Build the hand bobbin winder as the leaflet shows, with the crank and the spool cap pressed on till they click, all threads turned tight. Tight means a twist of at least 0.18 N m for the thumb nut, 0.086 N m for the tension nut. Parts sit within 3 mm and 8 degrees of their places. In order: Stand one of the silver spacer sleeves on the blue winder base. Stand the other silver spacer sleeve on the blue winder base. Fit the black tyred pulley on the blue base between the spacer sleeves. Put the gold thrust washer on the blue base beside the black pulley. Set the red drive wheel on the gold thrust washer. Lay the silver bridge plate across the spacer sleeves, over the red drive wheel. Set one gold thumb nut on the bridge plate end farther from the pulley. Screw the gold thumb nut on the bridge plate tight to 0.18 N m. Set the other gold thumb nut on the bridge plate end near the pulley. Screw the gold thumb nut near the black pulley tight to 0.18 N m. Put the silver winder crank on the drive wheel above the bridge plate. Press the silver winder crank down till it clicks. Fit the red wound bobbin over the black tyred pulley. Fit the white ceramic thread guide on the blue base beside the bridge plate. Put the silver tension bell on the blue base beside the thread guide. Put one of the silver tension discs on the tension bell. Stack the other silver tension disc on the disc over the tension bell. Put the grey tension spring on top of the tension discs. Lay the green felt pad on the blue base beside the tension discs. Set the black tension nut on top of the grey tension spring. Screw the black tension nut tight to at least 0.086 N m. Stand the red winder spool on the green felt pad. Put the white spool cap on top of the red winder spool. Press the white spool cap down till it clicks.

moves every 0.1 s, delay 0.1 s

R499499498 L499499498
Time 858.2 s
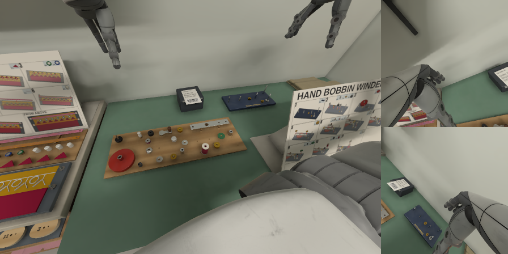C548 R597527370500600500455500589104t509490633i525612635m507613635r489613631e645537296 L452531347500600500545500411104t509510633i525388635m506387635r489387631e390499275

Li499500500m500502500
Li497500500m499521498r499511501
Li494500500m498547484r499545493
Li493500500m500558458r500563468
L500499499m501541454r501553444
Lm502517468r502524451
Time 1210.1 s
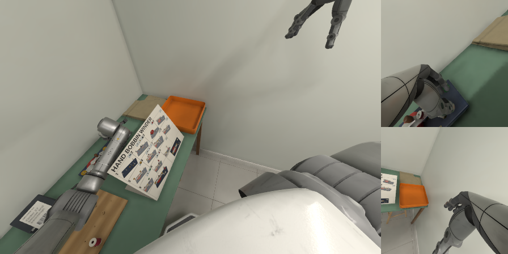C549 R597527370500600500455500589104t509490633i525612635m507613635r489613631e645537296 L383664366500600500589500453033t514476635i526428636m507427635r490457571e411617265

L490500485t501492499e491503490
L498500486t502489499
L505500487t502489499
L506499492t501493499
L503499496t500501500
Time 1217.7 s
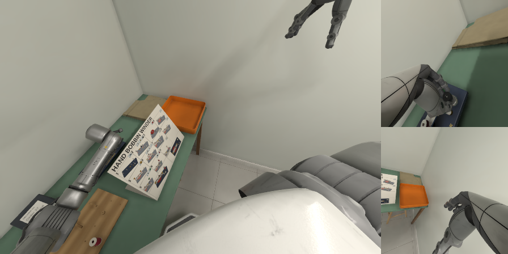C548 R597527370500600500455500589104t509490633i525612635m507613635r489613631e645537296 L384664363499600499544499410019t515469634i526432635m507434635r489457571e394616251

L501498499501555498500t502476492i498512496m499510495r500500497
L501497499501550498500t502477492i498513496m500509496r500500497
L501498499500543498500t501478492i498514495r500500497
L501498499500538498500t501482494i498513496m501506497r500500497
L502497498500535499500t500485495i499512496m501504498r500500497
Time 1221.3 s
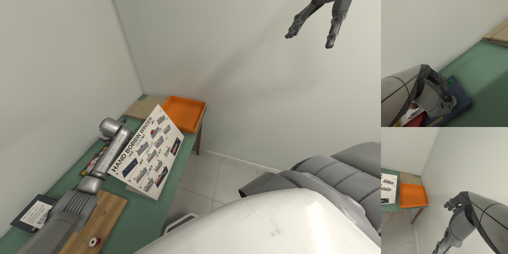C549 R597527370500600500455500589104t509490633i525612635m507613635r489613631e645537296 L385664362501600500595499469029t515472634i526427635m507427635r489457571e411618265

hold
L499499499500500500500t500498500i500501500m500502500
L500499499t501495500i500505500m500505500
Lt500499500i500504500
Li500505500m500505500
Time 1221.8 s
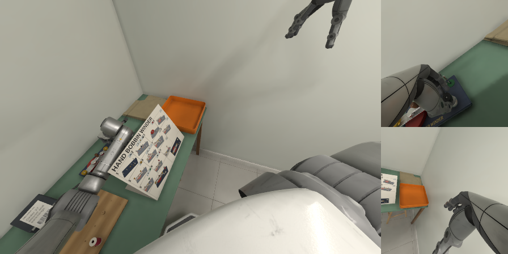C548 R597527370500600500455500589104t509490633i525612635m507613635r489613631e645537296 L385663363500600500595500469025t515471634i526429635m507430635r489457571e412618266

L499499498t500501500i500505500m500505500
hold
Lt501493498i499502499m500502499
Lt502483496i499505498m499505497r500499498
Lt502483496m499505497r500500497
Lt501483495i499506498m500506497r500500497
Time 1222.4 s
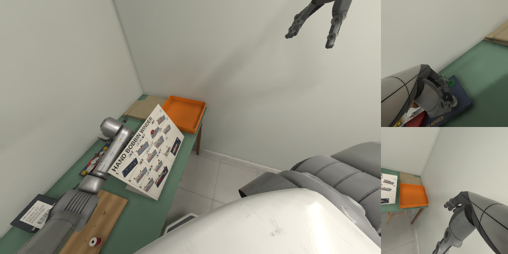C548 R597527370500600500455500589104t509490633i525612635m507613635r489613631e645537296 L385664362500600500595500469019t515470634i525434635m507435635r489457570e412618265

L499499499500504500500t501481494i499508497m500507497r500500497
L499499499500523500500t501479494i498509497m500508497r500500497e481502484
L499499500500543500500t502477492i498510496m499509496r500500497
L499499499501553499500t502476492i498511496r500499497
L499498499501556499500t501476492r500499497e455487472
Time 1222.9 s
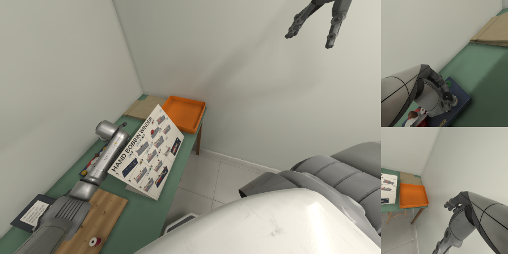C548 R597527370500600500455500589104t509490633i525612635m507613635r489613631e645537296 L384664362499600499581500441016t516468634i525434635m506437634r489457565e405619259

L499498500501557499500t501477492i499512496r500499497
L501498501501556499500t501478492i498514495m501504498
L503498500501553498500t501477492i498517495m501502500r500499498
L503498500500549498500t500477492i497517494
L503498499500542498500t500478493i498519494m500499502r500498499
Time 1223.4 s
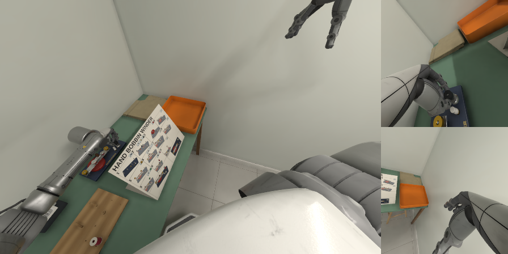C548 R598527371500600500455500589104t509490633i525612635m507613635r489613631e646537296 L384664363499600499484499401010t516464633i525431636m506444631r489455561e381602252

L505497498500536498500t500479493i498521493m500497502
L505498498500534499500t499480493i499518494
L504498498500533499500t499482494i497516495m501496502
L504498497499531499500t498485495i497514495m501493503
L504498496498527499500t498487496i498514496m501492504
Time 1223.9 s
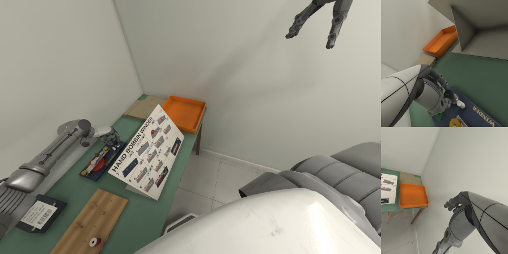C548 R598527370500600500455500589104t509490633i525612635m507613635r489613631e646538296 L384664363499600501432500427009t516463633i526430636m506446632r489453560e382593263

L505498496498517499500t497490497i499513496m501491504
Lt497490497i498517495m500495502
L503498495499502500500t497490497i498515496
Lt497489496
L502499495t497489496i498512496m501494502
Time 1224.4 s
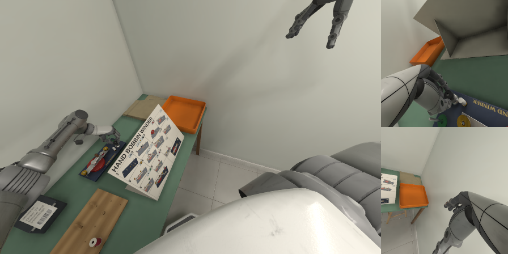C549 R598527370500600500455500589104t509490633i525612635m507613635r489613631e646538295 L385663363500600501416500446012t516465634i526431636m506442633r489453560e387588272

Lt497492497i499509497m501496501
Lt499497499i500503499m500499500
Lt500500501i500499500m499500500
Lt500501500m500499500
L502499495499498500500i500499500m500498501
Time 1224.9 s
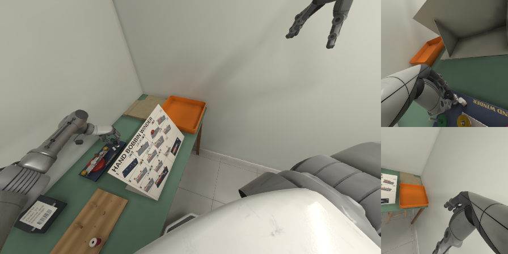C549 R598527370500600500455500589104t509490633i525612635m507613635r489613631e646538295 L385664363500600501415500447014t516466634i526430636m506442633r489453560e388588272

L501499496499486500500t500501500i500499500m501497501
L501499496499474500500t500503500i500497500m500495501
L501499495500468500500t499506500i500495499m501487501r500501503
L501500496500467500500t499505500i500497499m501484501r500503506
L501500497501467500500t500502500i500500499m501485501r500503507
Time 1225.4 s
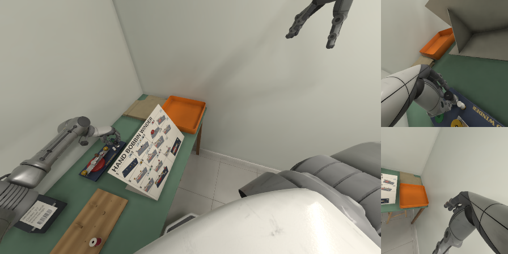C548 R598527370500600500455500589104t509490633i525612635m507613635r489613631e645538296 L385663363499600499436499423022t515470634i526426636m506436634r489453561e381593262

L500501498501466500500m501494501r500502507
L500501499501461500500m500501501
L500500499501455500500i500501500r500500503
L500499498501449500500m500503500
L499499498501445501500r500500501
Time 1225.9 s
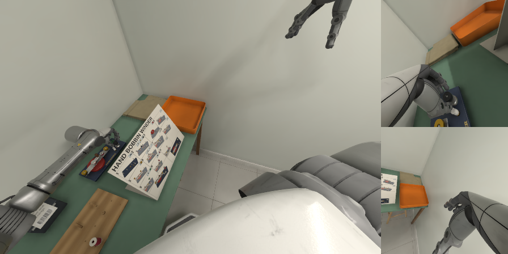C548 R598527370500600500455500589104t509490633i525612635m507613635r489613631e645537296 L385664363501600499509499400030t515472634i526426635m507426635r489457571e385608250

L500500499501444502500
L500500499500446502500
L500499499500458502500
L499499498500472502500
L498499497500485502500
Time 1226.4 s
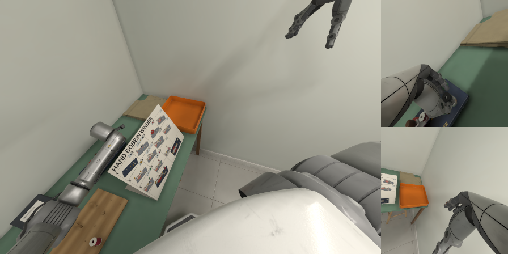C548 R597527370500600500455500589104t509490633i525612635m507613635r489613631e645537296 L385663363501600500579499439029t515472634i526427635m507427635r489457571e402617258

hold
L499499498
hold
hold
hold
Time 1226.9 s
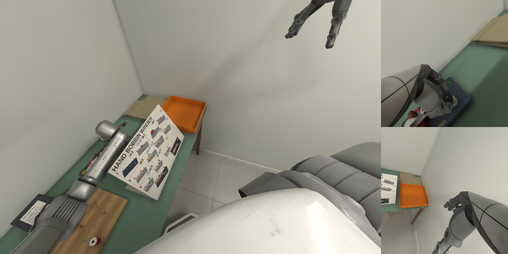C548 R597527370500600500455500589104t509490633i525612635m507613635r489613631e645537296 L385663363500600500587500450029t515472634i526427635m507427635r489457571e405618260

Lt500498500i500503500m500503500
L500499498t501494500i500504500m500505500
Lt501496500i500504500m500505500
Lt500501500i500505500m500505500
Li500504500m500504500
